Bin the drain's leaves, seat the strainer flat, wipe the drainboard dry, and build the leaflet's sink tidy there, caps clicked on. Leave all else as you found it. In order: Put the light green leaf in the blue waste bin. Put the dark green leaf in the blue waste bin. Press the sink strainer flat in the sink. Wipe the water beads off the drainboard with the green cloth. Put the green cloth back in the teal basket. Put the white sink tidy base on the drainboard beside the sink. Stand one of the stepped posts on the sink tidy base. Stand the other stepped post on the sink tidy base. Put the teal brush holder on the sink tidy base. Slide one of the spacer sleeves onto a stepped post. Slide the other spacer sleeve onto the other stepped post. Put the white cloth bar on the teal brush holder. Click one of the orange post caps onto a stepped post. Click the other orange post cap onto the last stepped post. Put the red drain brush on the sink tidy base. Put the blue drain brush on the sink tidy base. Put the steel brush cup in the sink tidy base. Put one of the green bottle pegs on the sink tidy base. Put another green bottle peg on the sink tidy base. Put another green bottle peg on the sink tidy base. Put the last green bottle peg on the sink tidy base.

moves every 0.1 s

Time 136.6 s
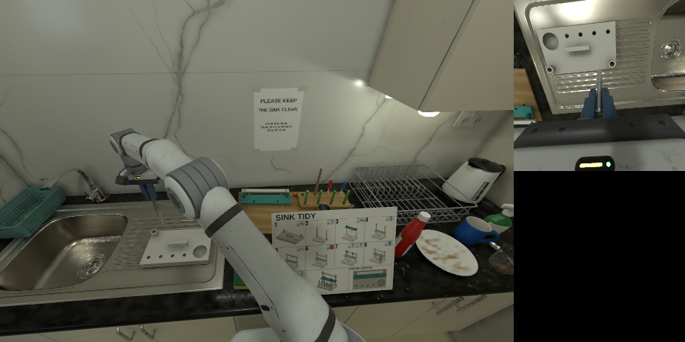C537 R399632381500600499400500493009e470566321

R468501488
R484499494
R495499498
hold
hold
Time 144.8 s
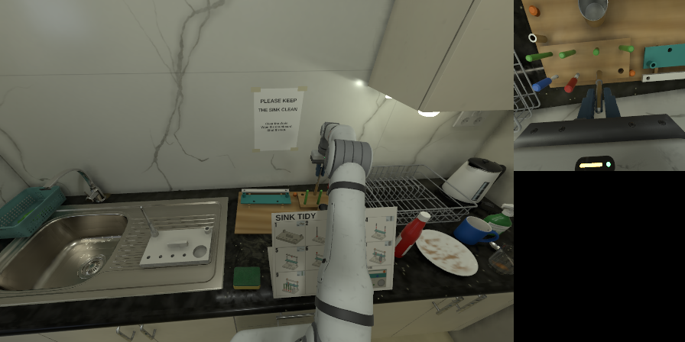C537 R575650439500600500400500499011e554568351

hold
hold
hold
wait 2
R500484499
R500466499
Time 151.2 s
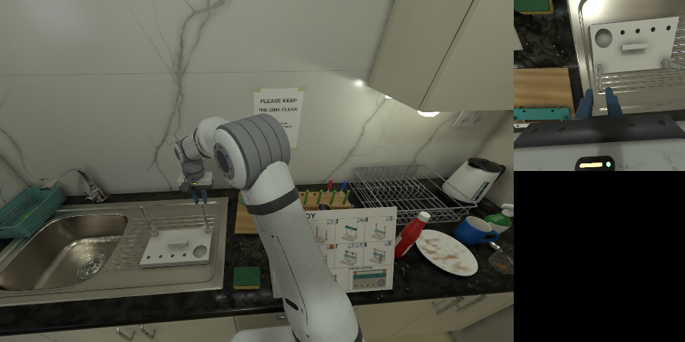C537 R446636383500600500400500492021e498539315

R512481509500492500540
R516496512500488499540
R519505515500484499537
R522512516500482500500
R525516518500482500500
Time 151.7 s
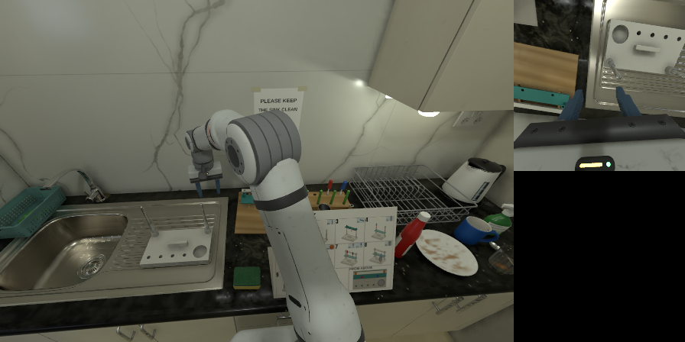C537 R455634389500600500405500468060e502539317

R525518518500482500500
R524519519500481500500
R525518519500481500500
R526518519500482499500
R525518518501482499500
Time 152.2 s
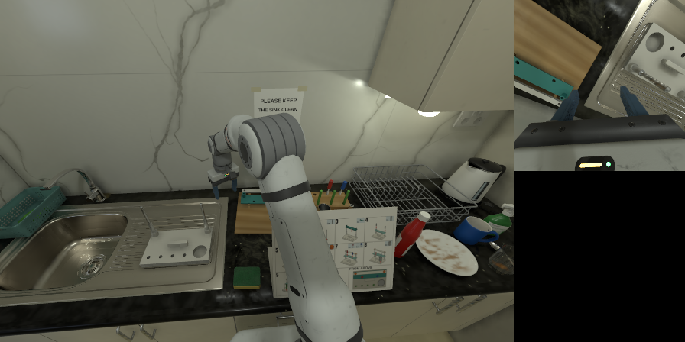C537 R469644400500600500422500438070e506543325

R524518518501482500500
R525517518500482500500
R525518519500482500500
R525519519500482500500
R525518518501482500500
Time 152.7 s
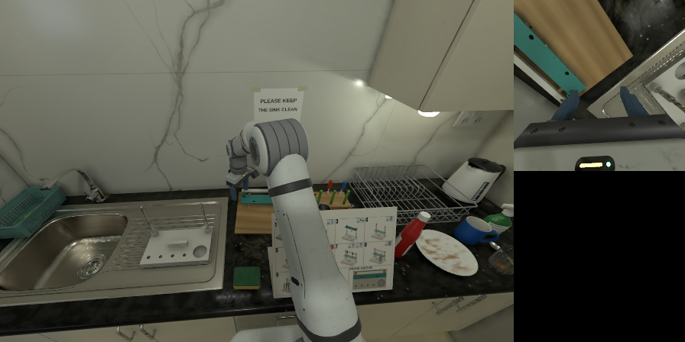C537 R482654410500600499447499415070e510549334

R525517518501482500500
R525518518500482499500
R525518519500482499500
R524518519501482500500
R523516517501482500500
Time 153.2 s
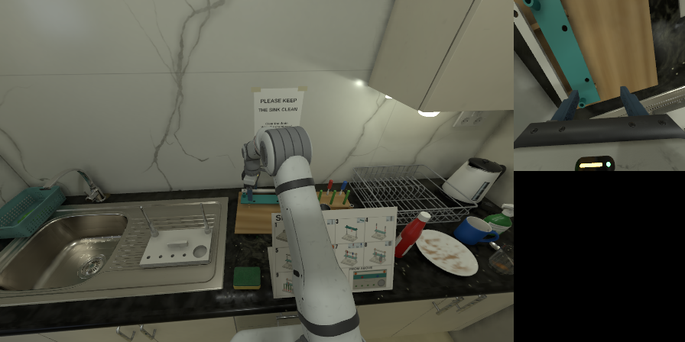C537 R496664420500600500479500402070e515556343

R523515516500482500500
R521515516500486500500
R522515516500491500500
R521514515
R519512514501499500500
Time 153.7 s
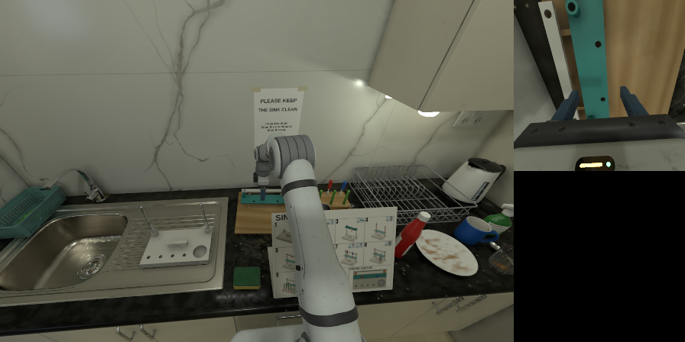C537 R507672429500600499501499400070e520565350

R511507509
R504502503
hold
hold
R501509500
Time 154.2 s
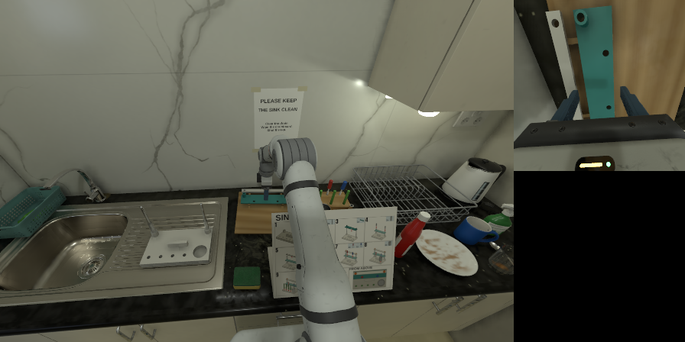C537 R510674431500600500501500400070e522567352

R501518499
R501522499
R501519500
R501517500
R500514500
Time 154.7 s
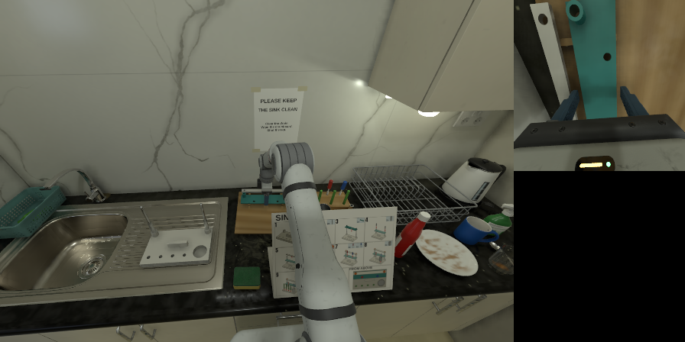C537 R511684431500600500501500400070e522572355

R500509499
hold
R500499500
R500499500500500500460
R500500500500500500460
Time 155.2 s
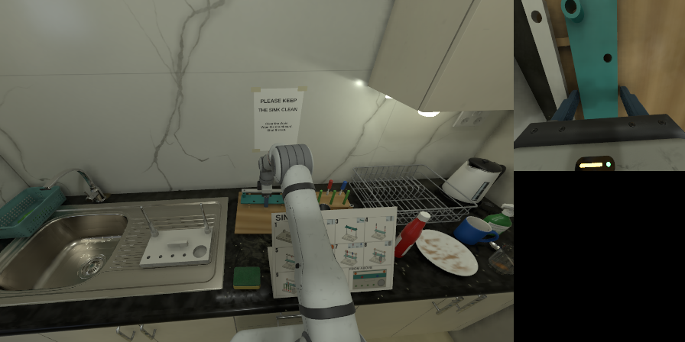C537 R511686431500600500501500400070e522574355

R500500500500500500460
R500499500500500500460
R500499500500500500490
R500499500500500500490
R500499500500500500490
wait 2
R500500499
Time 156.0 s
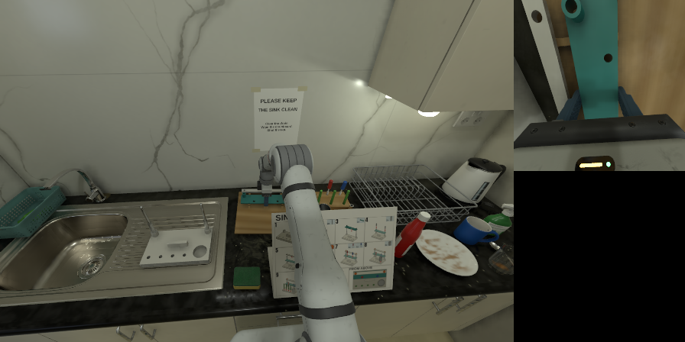C537 R511686431500600500501500400059e522574355

hold
hold
hold
R500485500
R498471499
R489461493
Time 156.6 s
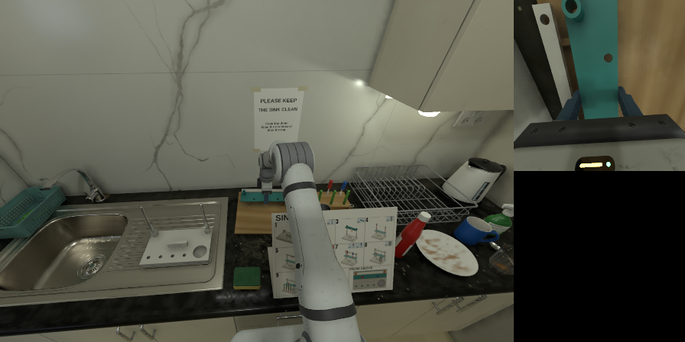C537 R510680431500600500501500400059e522570353

R477461486500499500500
R467465480
R462471477
R461474476500499500500
R460475476
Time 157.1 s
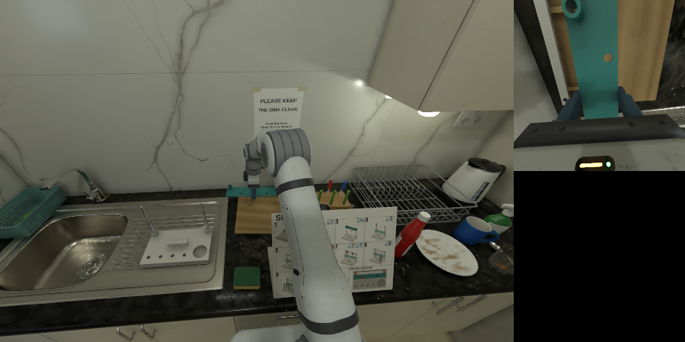C537 R494663420500600501502501400059e514557342

R460475476499499500500
R460474476499499500500
R460474477
R459475476500499500500
R460475476
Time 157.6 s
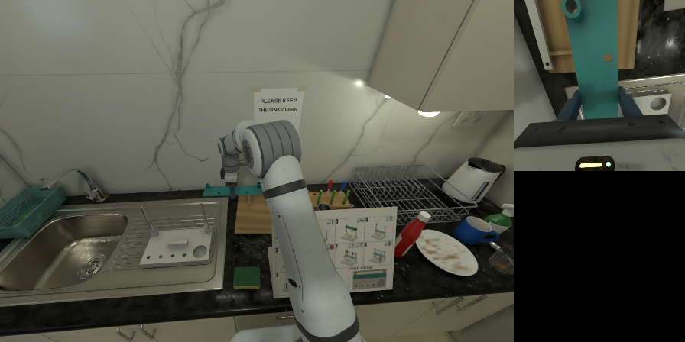C537 R472649408500600501504501400059e505548331

R460475476500499501500
R460474476500498501500
R460474476
R460475476
R460475477
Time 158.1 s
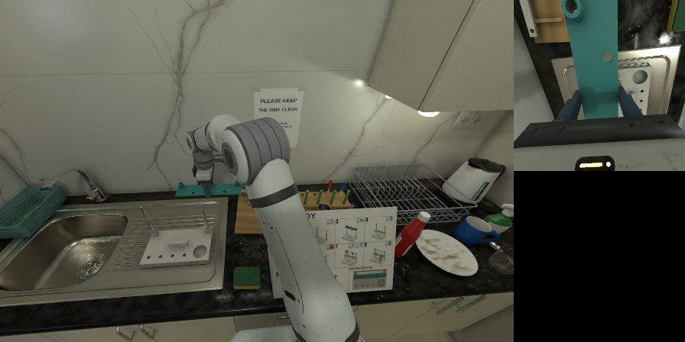C537 R450636395500600501506501400059e498543321

R460475476500499500500
R459475476
R458479475499498500500
R459487476
R464508479
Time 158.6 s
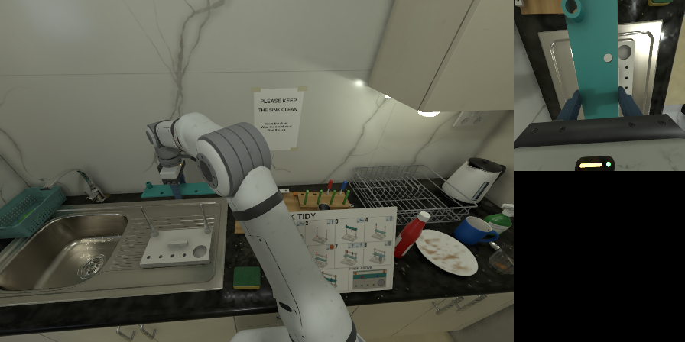C537 R428625381500600500508500400059e489544315

R471526483500500501500
R480532488
R487527493
R494515496
hold
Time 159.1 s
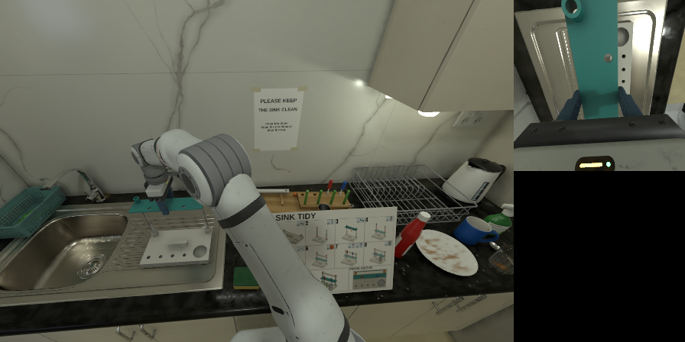C537 R418638375500600500508500400059e483548315

R501499500
hold
R500501500
R500506500
R501512501
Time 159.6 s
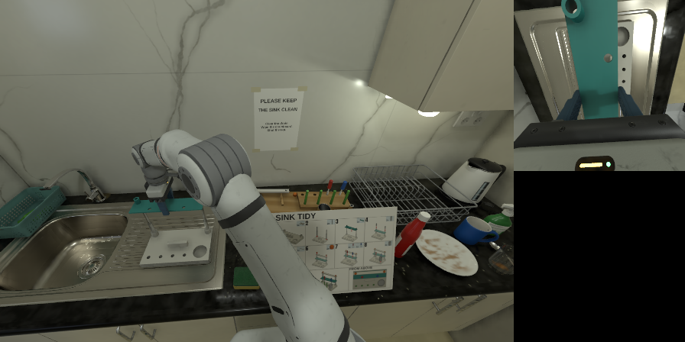C537 R418639375500600500508500400059e482549315

R501514501
R500514500
R500518499
R500523500
R500526500
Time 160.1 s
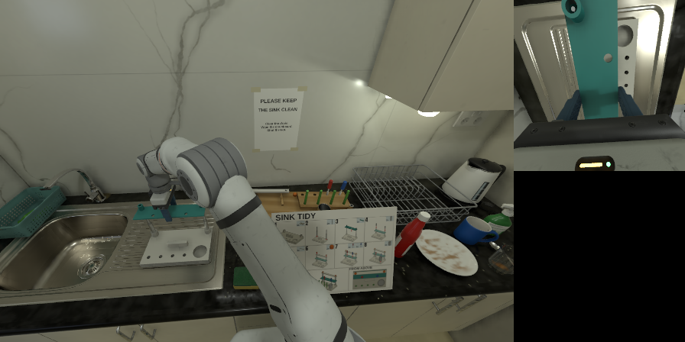C537 R418648376500600500508500400059e480552317

R500527500
R500527500
R500527500
R500526500
R501522500
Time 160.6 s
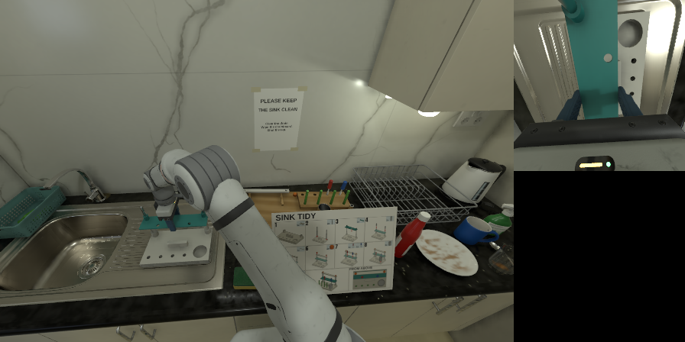C537 R418663376500600500508500400059e477557320

R501513500
R500504500
hold
hold
R500500500500500500512
hold
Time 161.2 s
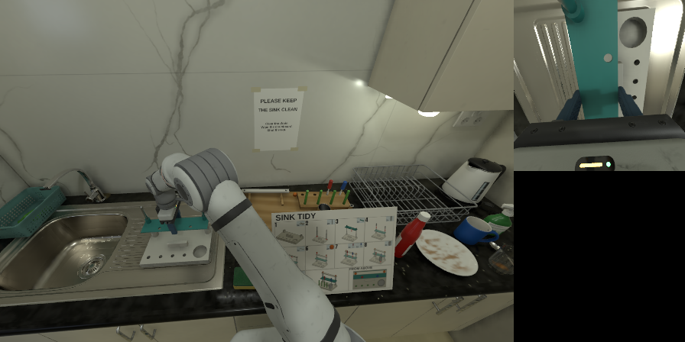C537 R418667376500600501508501400059e476559321

hold
hold
hold
hold
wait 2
R500483499
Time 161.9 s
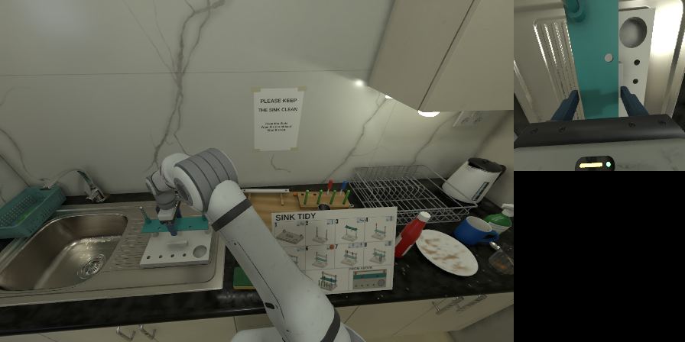C537 R418666376500600500508500400071e476559321

R500466499
R500452500
R501447500
R504444500
R511447500500500500465
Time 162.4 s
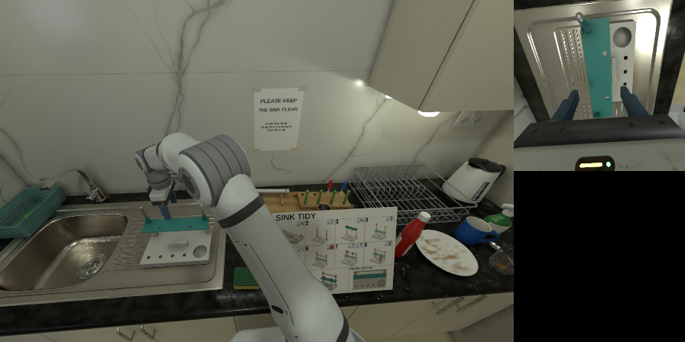C537 R420640376499600501508501400071e482549316

R527462501
R543480502
R553496503
R555505503
R555509503
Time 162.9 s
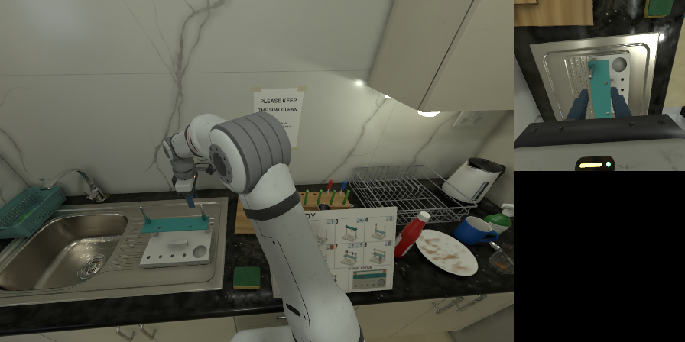C537 R444634377499600501508501400036e497537311

R556510503
R556509502
R556509502
R555509503
R555509503
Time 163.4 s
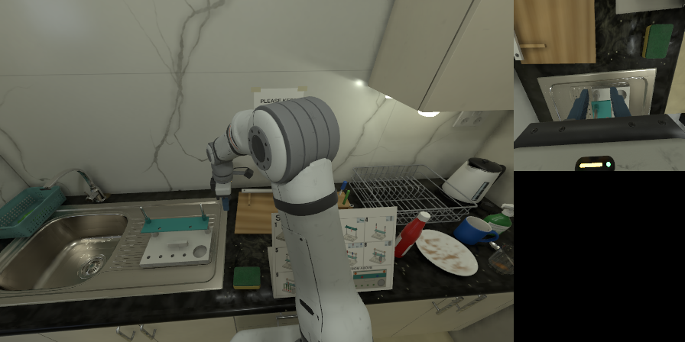C537 R474639379499600501508501400036e511531309

R556509503500500499500
R556509503
R556510503
R555510503
R556509502
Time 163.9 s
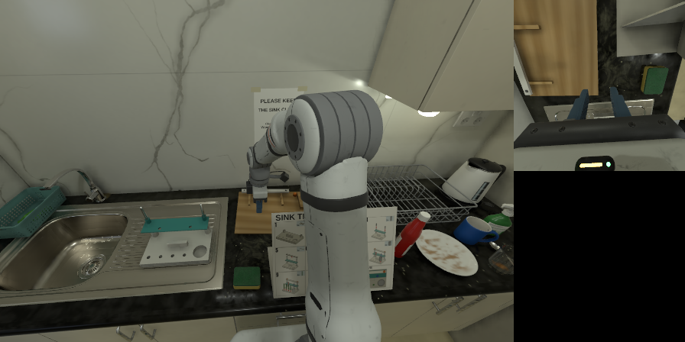C537 R504644381499600500508501400036e523529309

R556509502
R556509503
R555509503
R555509503
R556510503
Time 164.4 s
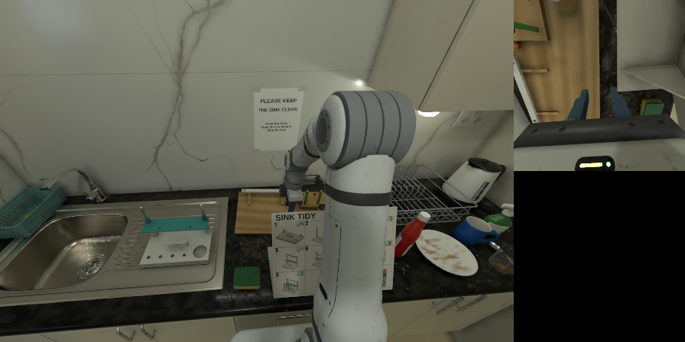C537 R534649383499600500508501400036e534529311

R556510503
R556509503
R556509503
R556509503500500499500
R555509504
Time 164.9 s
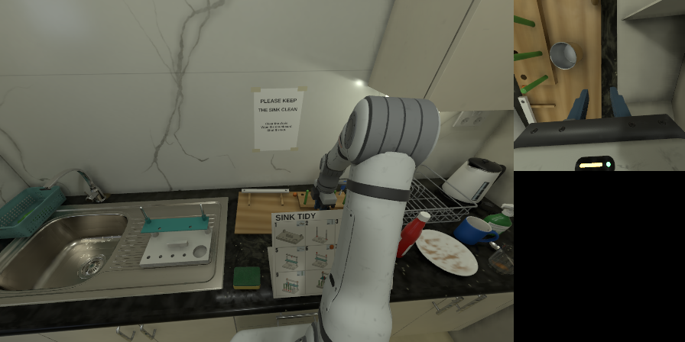C537 R564654384499600500508500400036e546532316

R555509503
R556509503
R556510503
R554514503
R550518503
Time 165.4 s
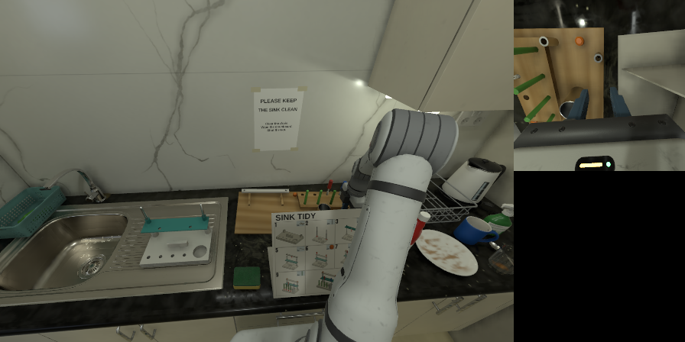C537 R594661386499600500508500400036e561539322

R539520502
R526519501
R513512501
hold
hold
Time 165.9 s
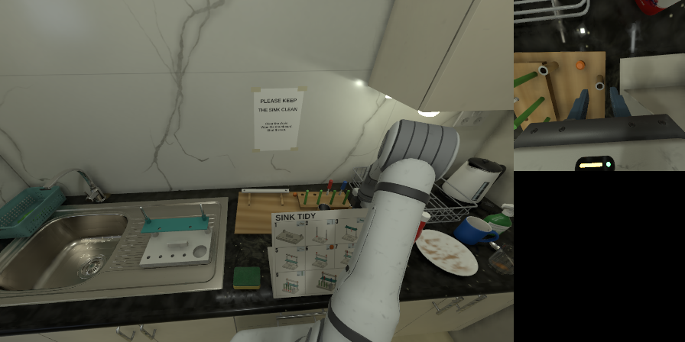C537 R604667386499600500508500400036e569546326

hold
hold
R500508500
R501517499
R501523499
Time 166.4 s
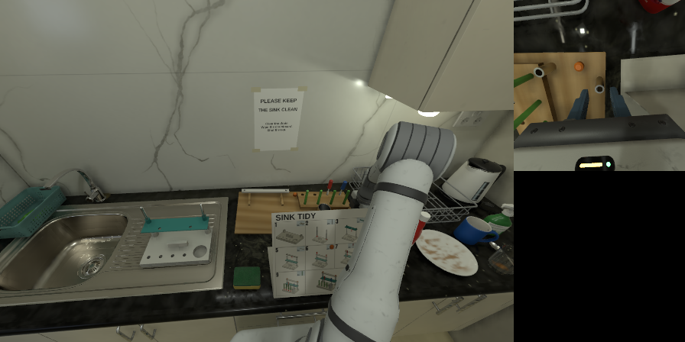C537 R604672386500600500508500400036e570547328

R500523500
R500519500
R500514500
R500508499
hold
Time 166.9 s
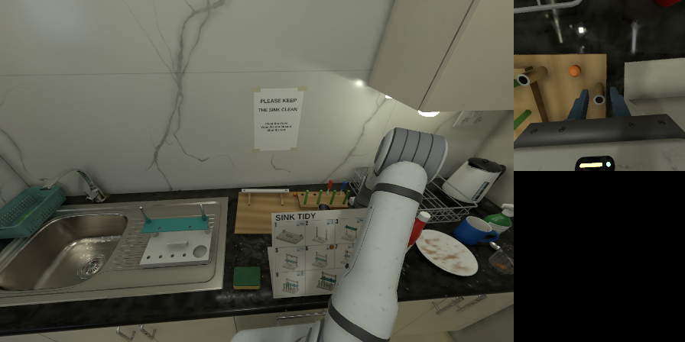C537 R604680386500600500508500400036e572552332

hold
R500499500500500500464
hold
hold
hold
hold
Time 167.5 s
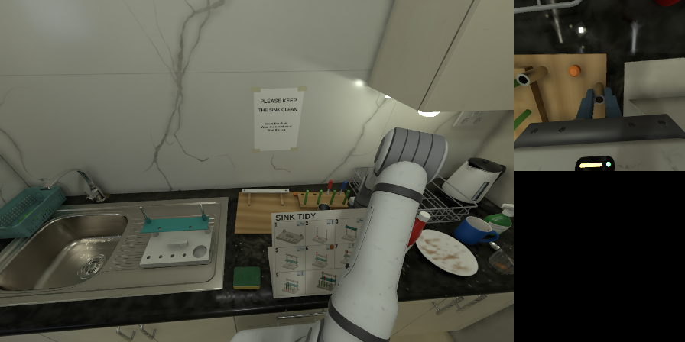C537 R604680386500600500508500400017e572552332

hold
hold
hold
R500485500
R498470500500501500500
R489461499500503500500
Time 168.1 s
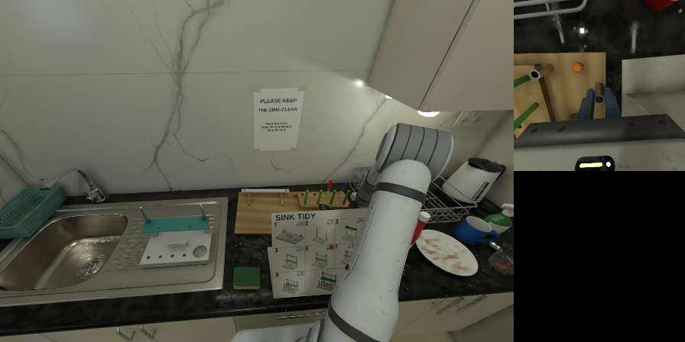C537 R603671386500600501507501400017e570549329

R477462499500506500500
R462470499500511500500
R452479499499515500500
R448483499499516500500
R448484499500516501500
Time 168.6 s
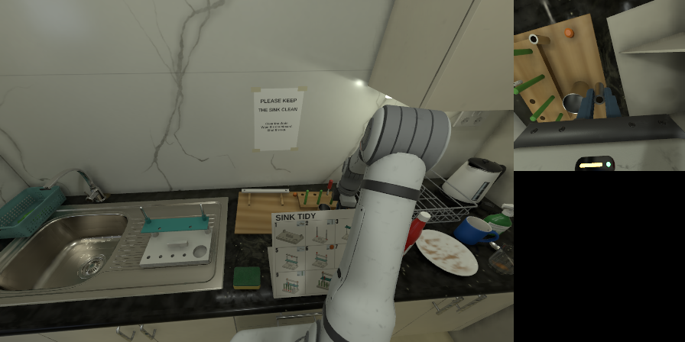C537 R580658386501600500483500401017e557538321

R448485498500515501500
R447485498500515501500
R447485499500516501500
R447485499500516501500
R447485499500516501500
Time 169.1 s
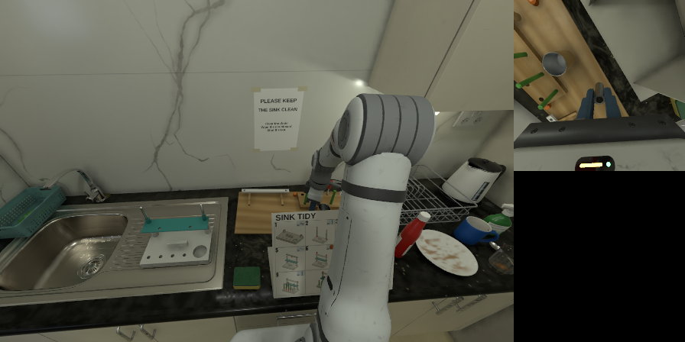C537 R552650385500600500455500411017e543531315

R448485499500516501500
R448485499500515501500
R448485499500515501500
R447485499500516501500
R447485499500516501500
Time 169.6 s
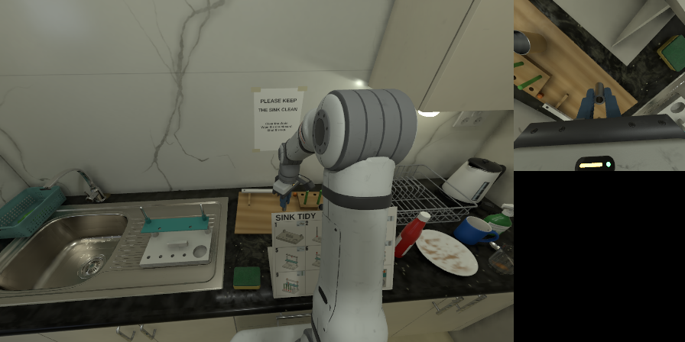C537 R524642384500600501431501428017e532528309

R447484499500516501500
R448484499500516501500
R448485499500515501500
R448485500499515501500
R447485500499516501500
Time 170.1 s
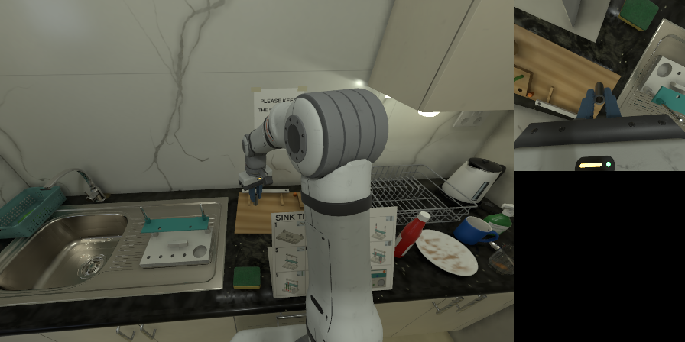C537 R495633383500600500413500450017e522528306

R447485499500516501500
R448485499500516501500
R448485499500516501500
R447485499500516501500
R447486499500515500500
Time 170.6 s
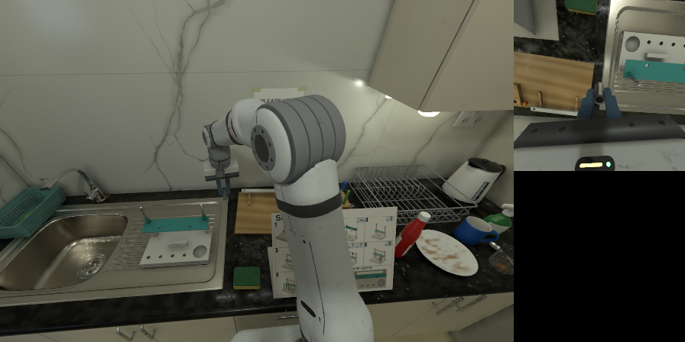C537 R467625382500600501402500479017e512530307

R450489499500514500500
R454494499500512501500
R462501499
R471507499
R484506500
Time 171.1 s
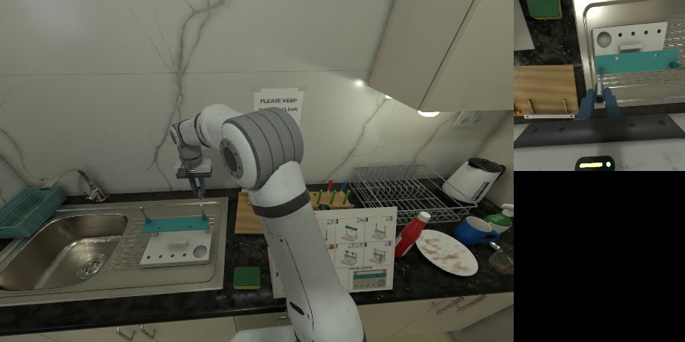C537 R446625382500600500400500492017e501536311

hold
hold
hold
R500510499
R499520499500501499500
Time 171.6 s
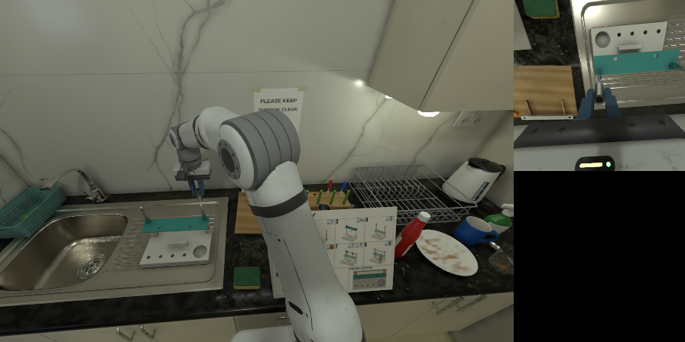C537 R446628382499600501400499492017e500536312

R499520499
R500515499501500500500
R501516500
R501521500
R500526501
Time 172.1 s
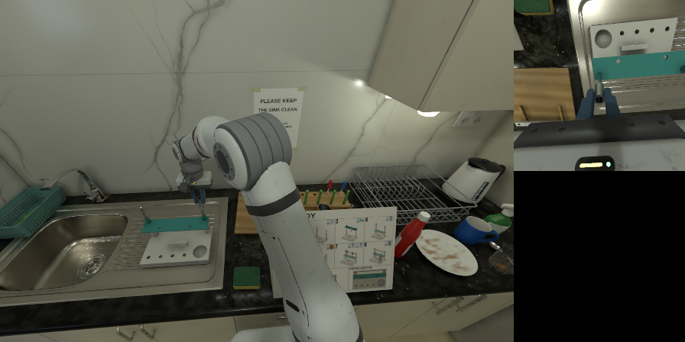C537 R446639382500600501400500492017e498539314

R500528501
R500528500
R500525500
R500515500
hold
